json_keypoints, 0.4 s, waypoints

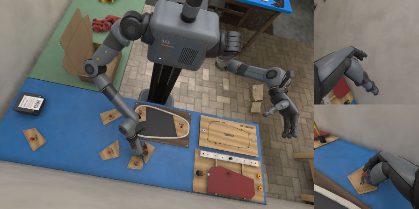R 536 -46 34, -9 50 -86, 98 17 0, 15, tips 17 31 124, 25 62 125, 6 62 125, -13 40 66. L 393 427 490, 85 -52 -11, -52 -85 2, 96, tips 17 13 122, 29 -106 123, 6 -107 125, -18 -107 121. Base. Camera 625 -86 992, -39 6 -92, -16 98 13
{"right": {"points": [546.6, -105.3, 138.1, 519.1, -48.7, 34.5, 553.1, -42.7, 34.4], "thumb": [16.8, 31.2, 124.2], "index": [24.9, 62.2, 125.1], "middle": [5.6, 62.3, 125.0], "ring": [-13.1, 40.1, 66.2]}, "left": {"points": [291.7, 489.0, 503.1, 363.1, 377.0, 491.3, 423.6, 476.0, 489.2], "thumb": [16.8, 12.6, 122.0], "index": [29.1, -106.0, 123.5], "middle": [5.6, -106.9, 124.6], "ring": [-18.0, -107.0, 121.0]}, "base": [0.0, 0.0, 0.000]}

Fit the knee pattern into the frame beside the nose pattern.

{"right": {"points": [545.8, -100.4, 129.6, 525.6, -42.6, 25.9, 545.3, -39.1, 25.9], "thumb": [17.1, 36.6, 122.9], "index": [24.7, 57.6, 124.4], "middle": [5.6, 55.1, 123.9], "ring": [-13.1, 40.1, 66.3]}, "left": {"points": [292.1, 488.7, 503.1, 363.5, 376.7, 491.3, 424.0, 475.6, 489.3]}}
